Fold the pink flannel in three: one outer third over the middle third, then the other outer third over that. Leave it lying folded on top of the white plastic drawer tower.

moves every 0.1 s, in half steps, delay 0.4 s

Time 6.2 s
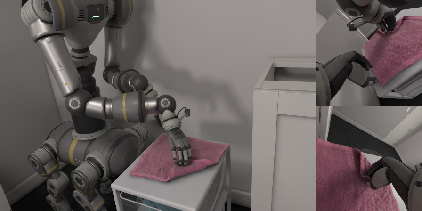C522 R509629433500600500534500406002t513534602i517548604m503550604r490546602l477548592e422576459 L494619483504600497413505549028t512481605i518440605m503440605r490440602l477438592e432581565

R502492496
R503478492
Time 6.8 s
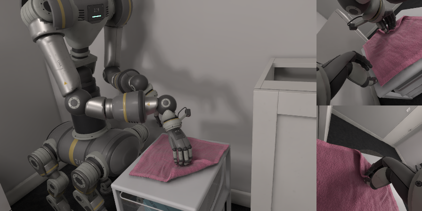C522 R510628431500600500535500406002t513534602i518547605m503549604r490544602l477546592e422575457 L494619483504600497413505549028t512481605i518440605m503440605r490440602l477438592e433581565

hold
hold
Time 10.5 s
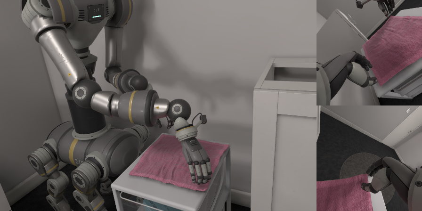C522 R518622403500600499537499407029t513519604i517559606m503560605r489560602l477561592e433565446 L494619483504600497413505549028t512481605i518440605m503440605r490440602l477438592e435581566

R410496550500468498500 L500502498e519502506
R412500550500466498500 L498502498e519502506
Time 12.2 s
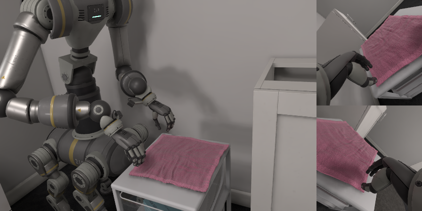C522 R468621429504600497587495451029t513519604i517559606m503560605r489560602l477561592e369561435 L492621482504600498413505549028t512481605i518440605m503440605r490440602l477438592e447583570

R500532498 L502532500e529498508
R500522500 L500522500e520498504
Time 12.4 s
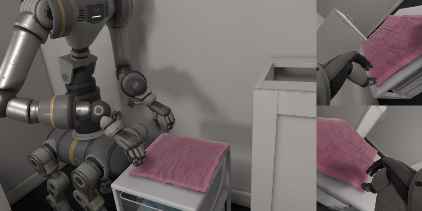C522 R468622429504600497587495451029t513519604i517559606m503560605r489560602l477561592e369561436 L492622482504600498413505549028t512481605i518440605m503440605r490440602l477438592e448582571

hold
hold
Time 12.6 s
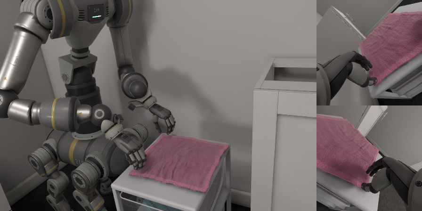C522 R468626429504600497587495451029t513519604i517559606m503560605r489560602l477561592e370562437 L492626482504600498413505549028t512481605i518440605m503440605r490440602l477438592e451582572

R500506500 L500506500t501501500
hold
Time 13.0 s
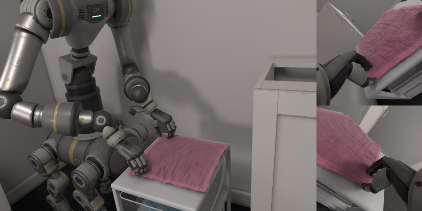C522 R468630429504600497587495451028t512519604i517559606m503560605r489560602l477561592e371564439 L493630482504600498413505549027t512480604i518440605m503440605r490440602l477438592e456582572

R500504498t501508500i500494499m500492500r500491500l500492500 Lt501492500i500508500m500508500r500509500l500508500
R502504498t501511500i500493500m500494500r500494500l500490500 L504504498t500490500i500510500m500510500r500505500l500510500
R504504496t500506500i500494500m500494500r500494500l500494500 L506504498t500497500i500502500m500501500r500505500l500505500
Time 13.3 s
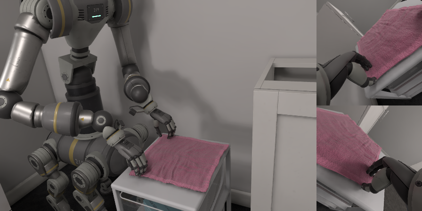C522 R469630429504600497587495451028t512519604i517559606m503560605r489560602l477561592e371564439 L493630482504600498413505549027t512480604i518440605m503440605r490440602l477438592e456582572

R506504496t500505500i500495500m500495500r500496500l501496500 L506504498t501493498i500504499m500502499r500505500l500505500
R506504496t500503499m500498499r500495500l501496500 L506504498t501489497i500506498m500503499r500506500l500504500
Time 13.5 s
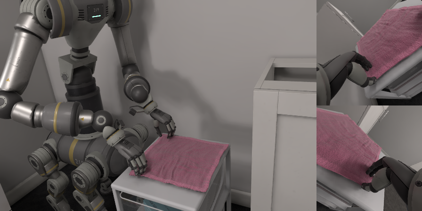C522 R469630429504600497587495451024t512520605i517556606m503557606r489557602l476559592e371564439 L493630482504600498413505549023t512478604i518443605m503443605r490443602l477441592e456582572

R504504498t501509497i500496498m501498499r500494500l500495500 L506504498l500504500
R504504498t501512496i500494498m501497499l500495500 L506502498
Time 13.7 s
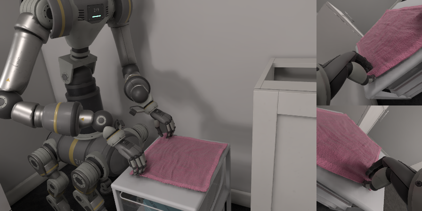C522 R469630429504600497587495451013t512526605i517552606m503553605r489552602l476552592e371564439 L493630481504600498413505549011t512473604i518449605m503449605r490447602l477447592e456582572

R506504498t501512496i500494498 L506502498r500502500l500502500
R506502498t501509497 L506502498t500494498i499504499m500502500
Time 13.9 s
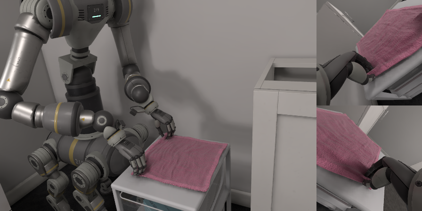C522 R470630429504600497587495451009t512528605i517549606m503549605r489549602l477550592e372564439 L493631481504600498413505549008t513470603i518450605m504449604r490450602l477449592e456582572

R504502498 L504502498i499505499r500502500
Rt501509497r500499500 L504502498t500493498l500501500
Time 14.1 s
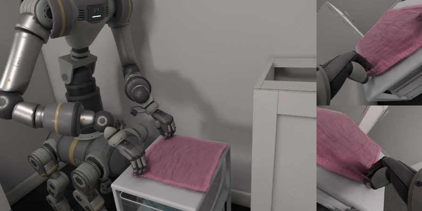C522 R470630428504600497587495451004t513532604i517547605m503549604r489546603l477547592e372564438 L494631481504600498413505549003t513467603i518452604m504451604r490453602l477452592e456582572

R502502498
R502500498 L500500500i500505498m500502499r500501500l500501500
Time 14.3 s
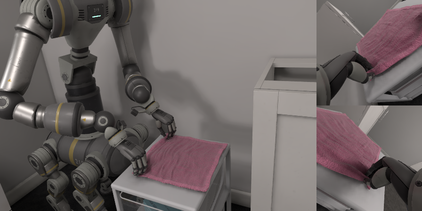C522 R471630428504600497587495451002t513533603i518547605m504547604r489544603l477545592e372564438 L495631480504600498413505549002t513466603i518451605m504451604r490454602l476453592e457582571

R498486500502500502500 L498486502502500502500t501492497i500506498l501501500
R496470502502500504500 L496470502502500504500r500501500e520498504
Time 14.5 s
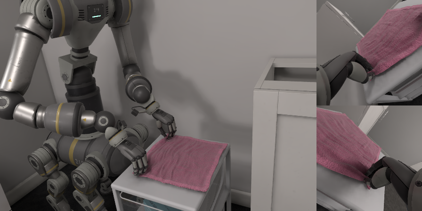C522 R471630428504600497587495451002t513533603i518547605m504547604r489544602l477545592e373564438 L495631480504600498413505549002t513467603i517452605m503452604r490455602l476453592e457582571

R502458498502500506500 L502458498502500506500e538496503
R508456495502500506500t501508497 L508458495502500506500e532496495
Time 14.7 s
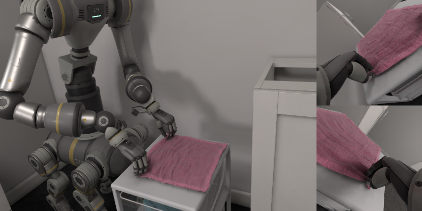C522 R471630428504600497587495451002t513533603i518547605m504547605r489543603l477545592e373564438 L495630480504600498413505549002t513467603i517452605m503452604r490456602l476454592e457582571

R506472498502500504500 L506474496
Rt500507498 L502490500
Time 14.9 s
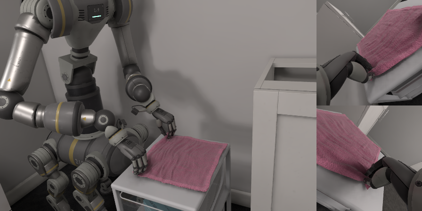C522 R471628428503600498587496451002t513533603i518547605m504548605r489543602l477545592e373564438 L495628480503600499413503549002t513466603i517452605m503452604r490456602l477454592e457582571

R500500500i500496499 L500498500
hold
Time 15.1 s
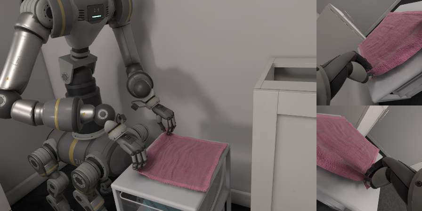C522 R471623428501600499587498451002t513533603i518547605m504548605r489543602l477545592e373562435 L495624480501600499413501549002t513466603i517452605m503453604r490457602l477455592e461582571

Rt500506498l500499500
Rt500505499r500499500
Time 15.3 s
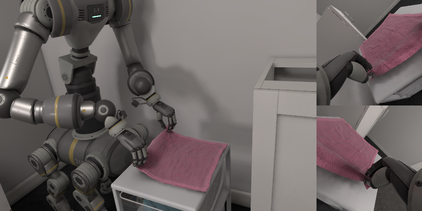C522 R471621428500600500587500451002t513533603i518547605m504548605r489543602l477545592e373561434 L496622480501600500413500549002t513466603i517452605m503453604r490457602l477455592e463581571

Rt500503499i499497499
Rt500502499m500499500
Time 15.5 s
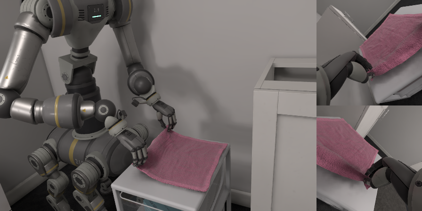C522 R471621427500600500587500451002t513533604i518547605m504548605r489543602l477545592e373561434 L496621480501600500413500549002t513466603i517452605m503453604r490457602l477455592e463582571

Rt500501499i500498499
Ri500498500
R492500505t500501500 L496500502
R485498509t500504499i500497499 L492498505
R479498512t500503499i500498499 L489498507
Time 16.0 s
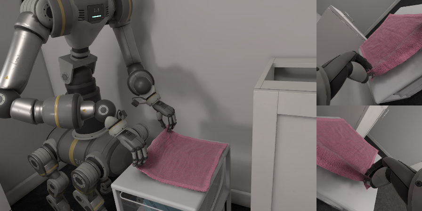C522 R471621427500600500587500451002t513533604i517547605m504548605r489542603l477544592e373561434 L496621480501600500413501549002t513466603i517452605m503453604r490457602l477455592e463582570

R479498512t500502500 L489498507
R487498507i500499500
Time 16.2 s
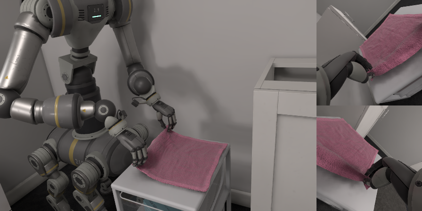C522 R471621428500600500587500451003t513532604i518547605m504547605r489542602l477544592e373561434 L496621480501600500413501549002t513466603i517452605m503453604r490457602l477455592e463582570

Rt500501500
Rl500499500
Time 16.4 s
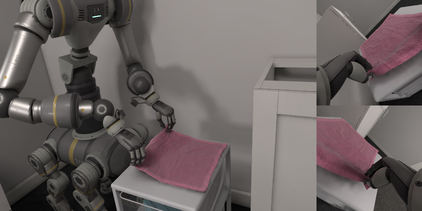C522 R469621429500600499587500451002t513532604i518547605m504547605r489542602l477544592e372561434 L495621480501600500413501549002t513466603i517452605m503453604r490457602l477455592e462582571

Rr500499500
hold
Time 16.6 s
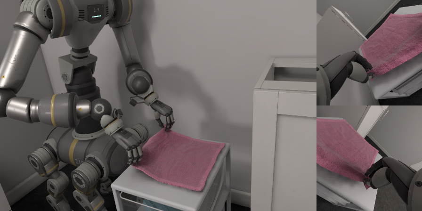C522 R467621430500600500587500451003t513532604i518547605m504547605r489542602l477544592e370560434 L493621481501600500413501549002t513466603i517452605m503453604r490457602l477455592e461582572

R506498498t500501500 L504498498
R519490488 L517490491
R536486479 L536486479
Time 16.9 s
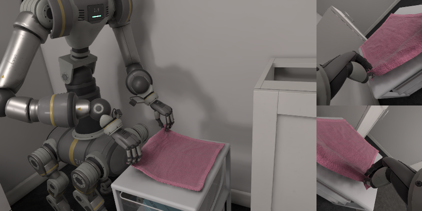C522 R467621430500600500587500451003t513532604i518547606m504547605r489542603l477543592e369560434 L493621481501600500413501549002t513466603i517452605m503453604r490457602l477455592e461582572

R556492469 L556492469
R567506462 L565504464
R565524464 L563522465
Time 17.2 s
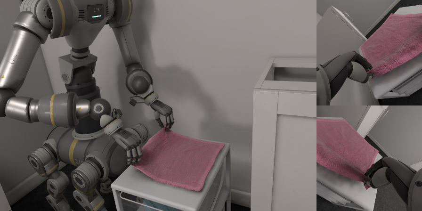C522 R467620430500600500587500451003t513532604i518547606m504547605r489541603l477543592e370560434 L494621481501600500413501549002t513466603i517452605m503453604r490457602l477455592e462582572

R554534471 L552534472e533492467
R535534481 L535536481
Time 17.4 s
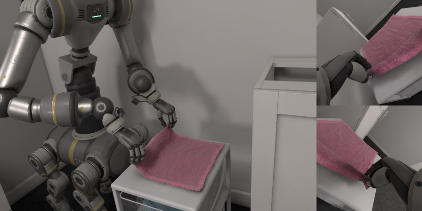C522 R471619428500600500587500451003t513532604i518547606m504547605r489541602l477543592e373560433 L497619479501600500413501549002t513466603i517452605m503453604r490457602l477455592e464581569

R519528488 L519528490500500500500
R508514495 L508514495
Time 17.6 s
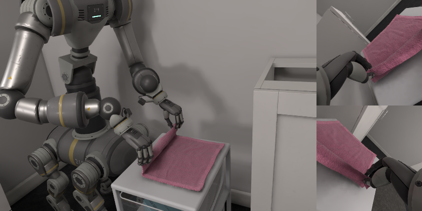C522 R478619423500600500587500451003t513532604i518547606m504547605r489541602l477543592e380562432 L504619475501600500413500549002t513466603i517452605m503453604r490457602l477455592e468581565

R502504500
hold
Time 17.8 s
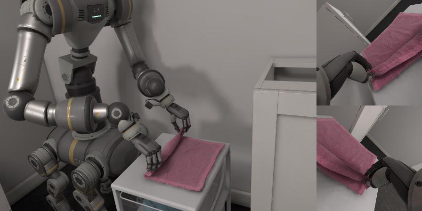C522 R484623420500600500587500451003t513532604i518547606m504547605r489541602l477543592e386564433 L510623471500600500413500549002t513466603i517452605m503453604r490457602l477455592e471580561

hold
hold
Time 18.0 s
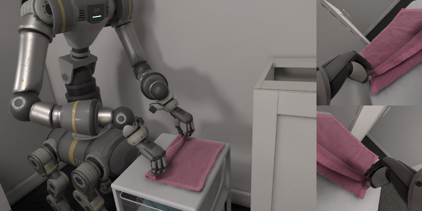C522 R487626419500600500587500451003t513532604i518547606m504547605r489541602l477543592e389565434 L513627470500600500413500549002t513466603i517452605m503453604r490457602l477455592e472580559

R500500500t500499500i499500500m499501500r500502500l500502500 Lt501495498i500504499m500501500r500498500l499499500
R502500498t500494500i500506500m499506500r500509500l499508500 L502500500t500503500i500497500m500495501r500492500l499492500
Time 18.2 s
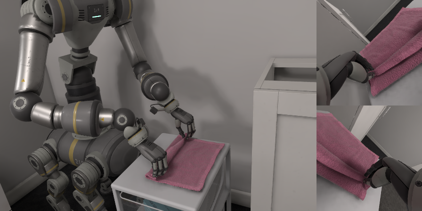C522 R487627419500600500587500451003t513532604i518547606m504547605r489541602l477543592e389566434 L513627470500600500413500549002t513466603i517452605m503453604r490457602l477455592e472579559

R504500498t500489500i500511500m500511500r500514501l499515500 L504500500t500512501i500491500m500489501r500488500l499486500
R504498498t500489500i500512500m500511500r500516500l500516500 L506498498t500514501i500489500m500489500r500486500l500489500
R506496498t500492500 L506496496i500491500r500491500l500493500
R508494495r500506499 L506494496m500497500r500494500l501495500
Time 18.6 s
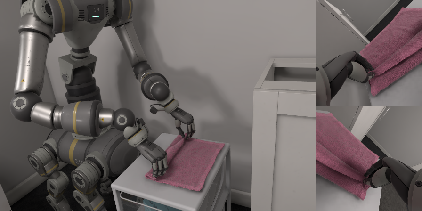C522 R487627419500600500587500451003t513532605i518547606m504548605r489541602l477543592e389566434 L513627470500600500413500549002t513466603i517452605m503452604r490456602l477455592e472579559

R512486495 L510486495r500498500
R517478491 L517478491
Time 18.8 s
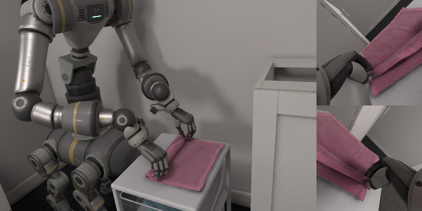C522 R487627418500600500587500451013t513527605i518552606m503553605r489549603l476550592e390566434 L513627470500600500413500549009t513470603i517449605m503448605r490450602l476448592e473579559

R531472483e527488484 L531470481
R546470476 L546470474
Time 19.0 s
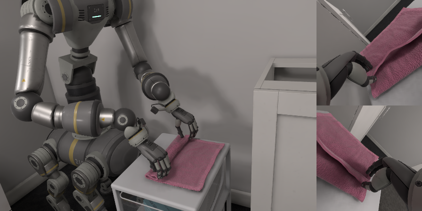C522 R488626418500600500587500451026t513521605i518559606m503559605r489558603l476560592e390566434 L514626470500600500413500549025t513479604i517442605m503441605r490442602l476442592e473579558

R563476467 L563476465
R575486464 L575486458
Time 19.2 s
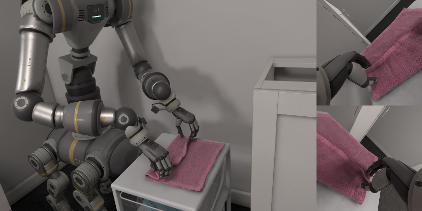C522 R489625418500600500587500451028t513519605i517560606m503560605r489560602l476561592e391565433 L515625469500600500413500549028t513481604i517440605m503441605r490440602l477439592e474579558

R575496464500500498500 L573496458
R565506466 L563506465500500498500
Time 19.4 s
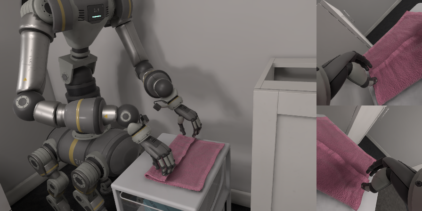C522 R492622416500600500587500451029t513519605i517560606m503560605r489560602l476561592e394564432 L518622467500600500413500549028t513481604i517440605m503441605r490440602l477438592e476578556

R546514476 L546514474
R531514483 L531514483
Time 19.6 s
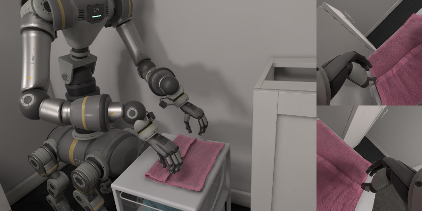C522 R499619412500600500587500451029t513519605i517560606m503560605r489560602l476561592e400563430 L524619464500600500413500549028t513481604i517440605m503441605r490440602l477438592e480576551

R515510493 L515508493
hold
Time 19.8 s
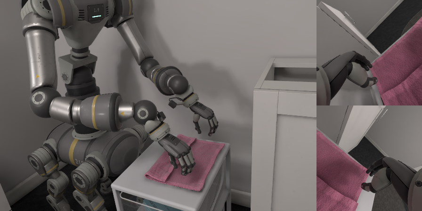C522 R507619408500600500587499451029t513519605i517560606m503560605r489560602l476561592e409563430 L533619459500600500413500549028t513481604i517440605m503441605r490440602l477438592e484572545

hold
hold
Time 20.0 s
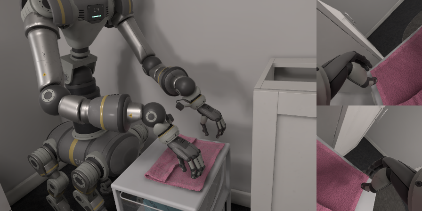C522 R513620405501600500587499451029t513519605i517560606m503560605r489560602l476561592e416562431 L538620456501600500413501549028t513481604i517440605m503441605r490440602l477438592e487570540

R502512498 L502514502
R502524498 L504526502
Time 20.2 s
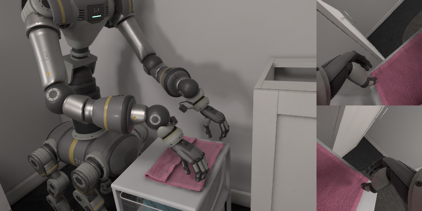C522 R515621404501600500587499451029t513519605i517560606m503560605r489560602l476561592e418562432 L540621455501600500413501549028t513481604i517440605m503441605r490440602l477438592e487569539

R504534498500498500500 L504534502498498500500
R502536498 L504536500
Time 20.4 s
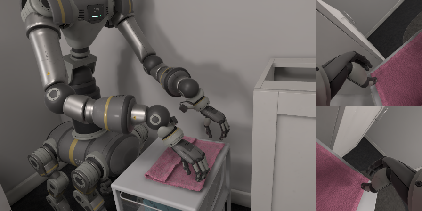C522 R515621404501600499587499451029t513519605i517560606m503560605r489560602l476561592e418562432 L540621455501600500413501549028t513481604i517440605m503441605r490440602l477438592e487569538

R500530500 L502532500
R500522500 L502520500
